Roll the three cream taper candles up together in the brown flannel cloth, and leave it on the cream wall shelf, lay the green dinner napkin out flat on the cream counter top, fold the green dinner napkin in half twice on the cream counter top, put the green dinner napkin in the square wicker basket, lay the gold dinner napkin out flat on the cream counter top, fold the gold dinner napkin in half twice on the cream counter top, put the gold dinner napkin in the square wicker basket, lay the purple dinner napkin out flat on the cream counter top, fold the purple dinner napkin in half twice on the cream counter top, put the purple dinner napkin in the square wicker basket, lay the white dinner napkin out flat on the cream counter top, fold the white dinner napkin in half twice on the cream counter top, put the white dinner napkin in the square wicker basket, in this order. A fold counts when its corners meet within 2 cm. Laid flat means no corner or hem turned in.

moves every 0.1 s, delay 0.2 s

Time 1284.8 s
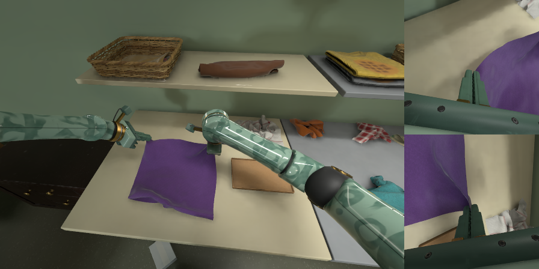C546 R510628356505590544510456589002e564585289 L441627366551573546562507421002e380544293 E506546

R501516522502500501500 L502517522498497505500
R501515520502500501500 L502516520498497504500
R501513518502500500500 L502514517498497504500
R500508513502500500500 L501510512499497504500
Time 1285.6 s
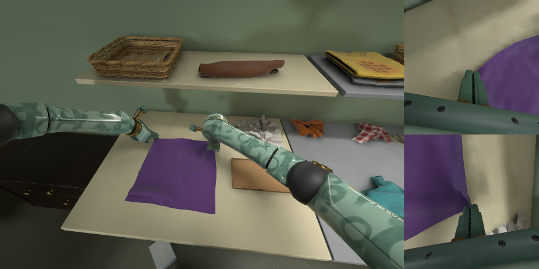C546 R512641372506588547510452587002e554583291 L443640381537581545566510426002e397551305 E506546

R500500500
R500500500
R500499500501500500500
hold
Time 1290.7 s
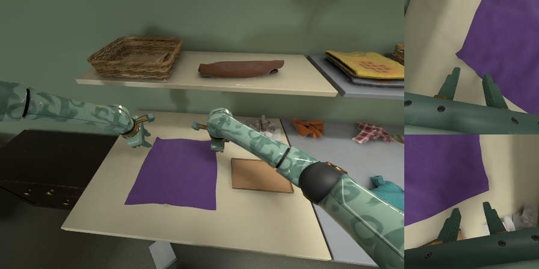C546 R514635362504592538510462592042e562583290 L437634367517591538517535408042e394536304 E506546

R498500482495500501500 L497499483500514509500e489503492
R499500482495500500500 L497500485500514508500e490507493
R499499483495500500500 L498500488499514508500e492506494
R498500485495500500500 L498500490499514507500e493507495
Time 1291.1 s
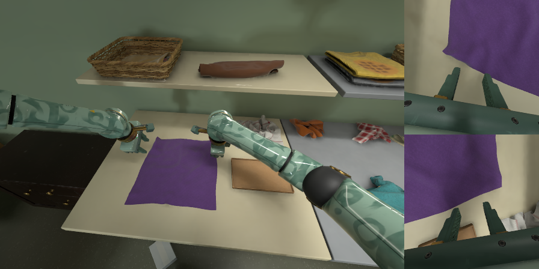C546 R513635355503595531511469594042e564585289 L436634359513593535492536407042e389538300 E506546

R499500487496500500500 L500499492499515506500e495507496
R499500488496500500500 L500500492499516505500e494508495
R499499489496500501500 L500499492499517505500e494507495
R499500491495500501500 L499500492498517505500e495507496
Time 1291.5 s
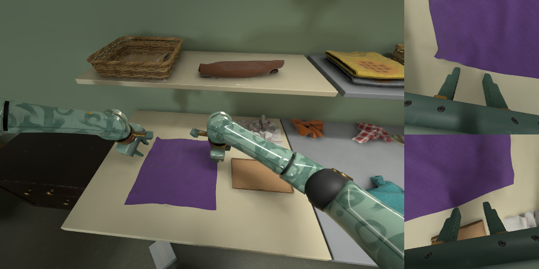C546 R512635348503597525511475596042e565586288 L435635355511595531468533411042e385541298 E506546

R500500494495500500500 L499500493498518506500e496508496
R499500495496500500500 L500500493499518506500
R499500495497500500500 L500500493499518505500
R500500495496500501500 L500500493499518505500
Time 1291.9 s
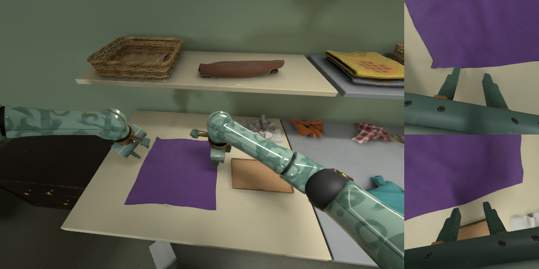C546 R512635345502598519511481598042e565586288 L434635352511596526443527423042e383545296 E506546

R500500496496500501500 L499499494499518506500
R500500496496500500500 L499499494498518506500
R500500496496500500500 L500500494498518506500
R500500496496500500500 L500500494499517505500
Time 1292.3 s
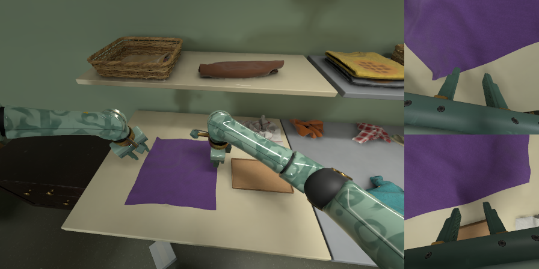C546 R512635343501599513511487599042e565586288 L434635349509597521422521441042e383545296 E506546

R500499496496500500500 L500499495499516505500
R500499496497500500500 L499499495499515505500
R500500497497500501500 L499500496499515505500
R500500497497500501500 L500500496499515505500
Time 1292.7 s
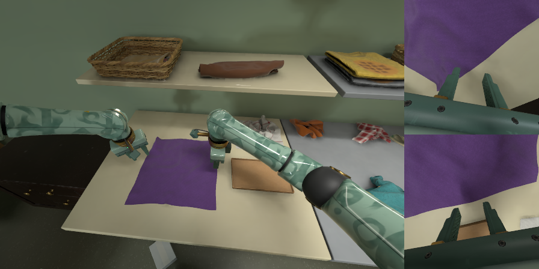C546 R512635342501600507511493599042e564585289 L434635347507598518408513463042e383544296 E506546

R500500498497500500500 L500499497499513504500
R500500498497500500500 L499499498499512504500
R500499498497500500500 L499499498499511504500
L500500498499508503500
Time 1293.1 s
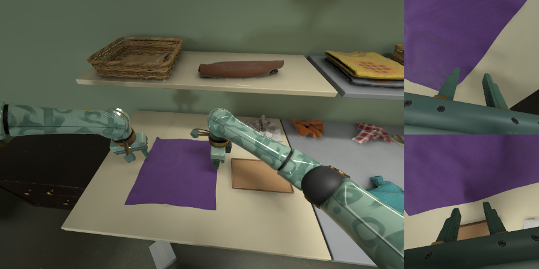C546 R511636341500600503511497599042e563585289 L434635346504599515402506483042e384544297 E506546

R500500499499500500500 L500500499499505502500
hold
L500499500500501500500
hold
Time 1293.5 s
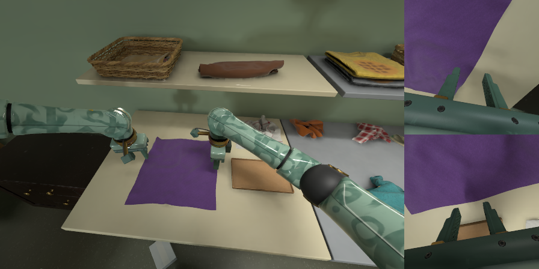C546 R511636340500600500511500599042e562584289 L434635345501599513400502494042e385544298 E506546

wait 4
L500500500
hold
hold
hold
L500499500500504500500
L500499499500508501500
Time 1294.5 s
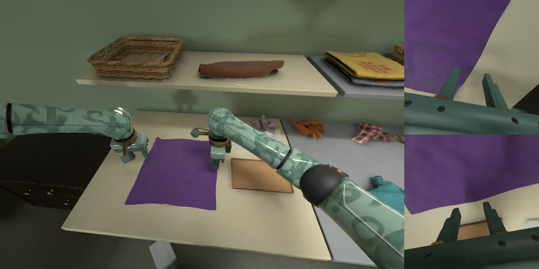C546 R511636340500600500511500599042e562584289 L434635346502599513400502494042e385544298 E506546

L500500499500510501500
L500500499500511501500e501498501
L500500500499513501500
L501499500499514501500
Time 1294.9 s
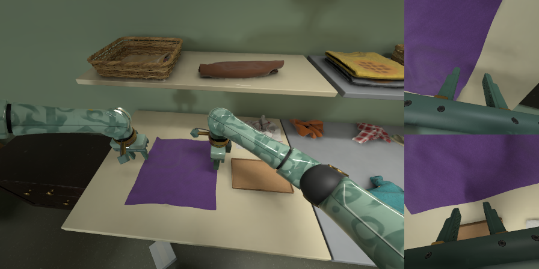C546 R511636340500600500511500599042e562584289 L434635346502599513400502506042e385544298 E506546

L501499499499515501500
L500500499499515501500
L500500499499516501500
L500500500500517502500
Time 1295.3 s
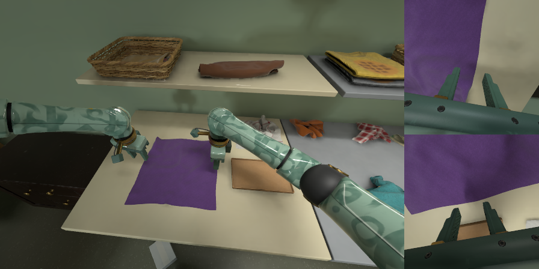C546 R511636340500600500511500599042e562584289 L434635346503599511404500528042e385544298 E506546

L500500500500518502500
L501500499499518501500
L500500499499518501500
L500500499499519502500
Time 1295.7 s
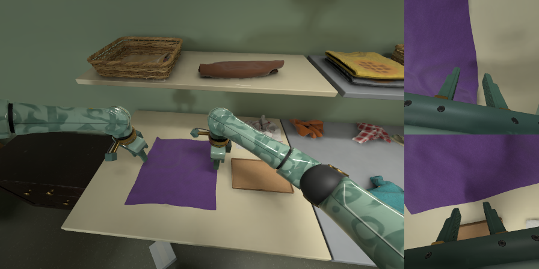C546 R511636340500600500511500599042e562584289 L434635346504600509414499552042e385545298 E506546

L500500499499519502500
L500500499499519502500
L500500500499519501500
L500500500499519501500
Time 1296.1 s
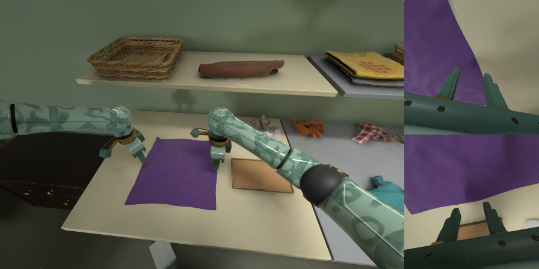C546 R511636340500600500511500599042e562584289 L434635345504600506432498574042e386546298 E506546

L500500499499518502500e502498502
L500499499500518502500
L500499500500518501500
L500500500499517501500
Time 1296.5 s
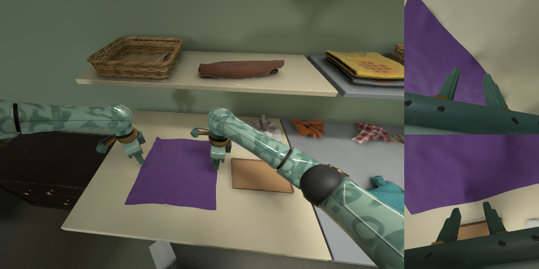C546 R511635340500600500511500599042e562584289 L434635345503600504456498590042e386546299 E506546

L500500499499516502500
L500500499499516502500
L500500499499515501500
L500500500500514501500
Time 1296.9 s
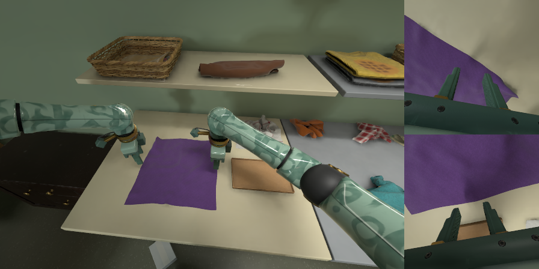C546 R511635340500600500511500599042e563584290 L434635345502600502481499598042e387547299 E506546

L500500500500513501500
L500500499499512501500
L500499499499510501500
L500499500500508501500
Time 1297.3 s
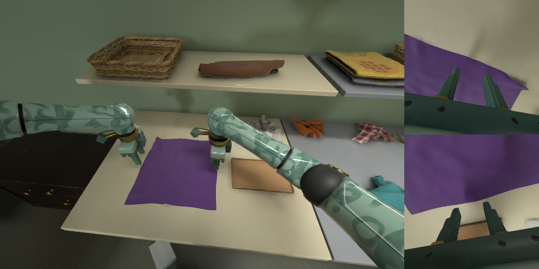C546 R511635340500600500511500599042e562584290 L434635345501600501501499600042e388548300 E506546

hold
L500500499500501500500
hold
hold
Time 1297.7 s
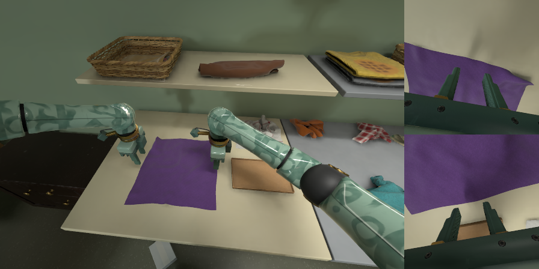C546 R511635340500600500511500599042e562584290 L434635345500600500511500599042e388548300 E506546

L500499500
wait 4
R500504499 L500504500
R500510500 L500510501
R499516500 L499517502
R499519500 L499521503
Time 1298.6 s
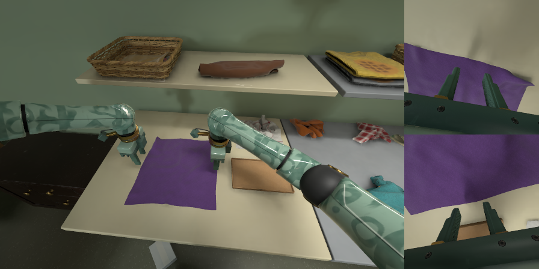C546 R511637340500600500511500599042e562584289 L434637345500600500511500599042e388548300 E506546

R499519500 L500521502e508509504
R499517500 L500518501
R499514500 L499513501
R500511500 L500510500
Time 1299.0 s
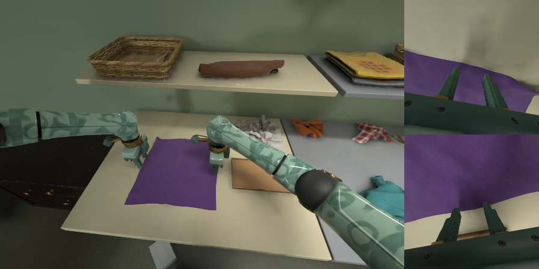C546 R511645341500600500511500599042e560587288 L433646346500600500511500599042e391553301 E506546

R500506500 L500507500
R500504499 L500505499
R500503499
hold
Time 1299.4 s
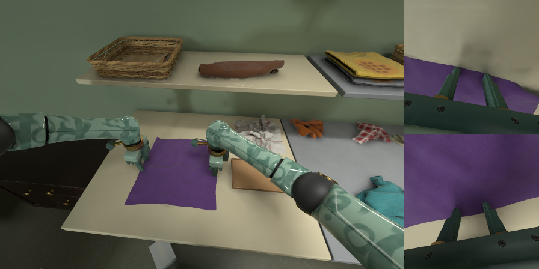C546 R511649341500600500511500599042e558588287 L433650347500600500511500599042e393556302 E506546

hold
hold
L500502500
hold
hold
R500503499500500500492 L500502500500500500492
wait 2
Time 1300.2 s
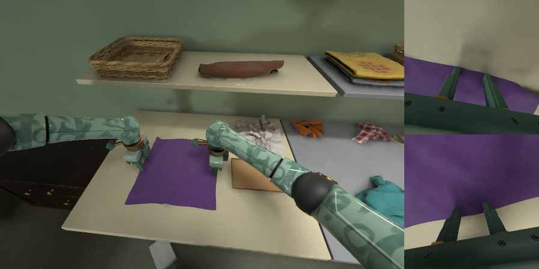C546 R511649341500600500511500599041e558589287 L433650347500600500511500599042e393556302 E506546

R500503500500500500503
R500503500500500500496 L500502500500500500495
hold
hold
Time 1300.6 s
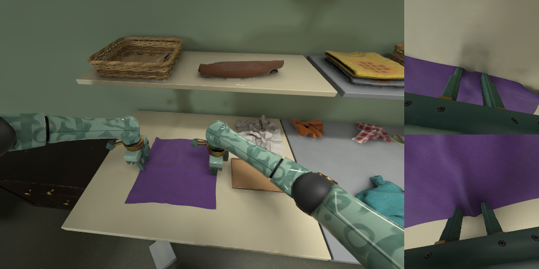C546 R511649341500600500511500599036e558589287 L433650347500600500511500599029e393556302 E506546

hold
R501503500500501500493 L500502500500500500494
hold
hold
hold
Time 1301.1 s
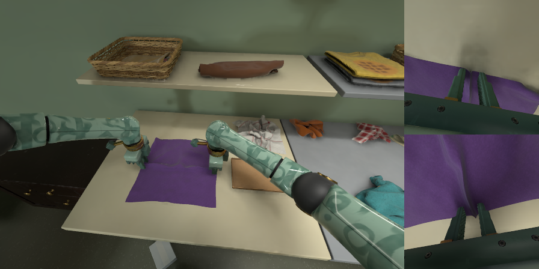C546 R511649341500600500511500599023e558589287 L433650347500600500511500599024e393556302 E506546

R501503500500500500495 L499502500500500500495
hold
hold
hold
